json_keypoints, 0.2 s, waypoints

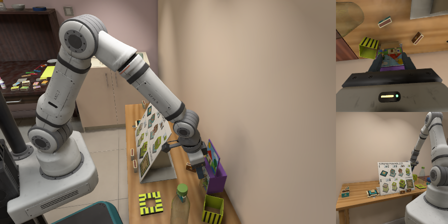R 481 -340 142, 26 -10 -96, 39 92 1, 55. Base. Camera 90 -715 734, 46 70 -55, 84 -54 3
{"arm": {"points": [449.2, -328.0, 256.8, 466.0, -374.9, 141.4, 495.2, -305.7, 142.0]}, "base": [0.0, 0.0, 0.000]}

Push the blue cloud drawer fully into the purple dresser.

{"arm": {"points": [451.8, -330.1, 258.5, 472.2, -378.8, 144.4, 500.0, -309.0, 144.3]}}
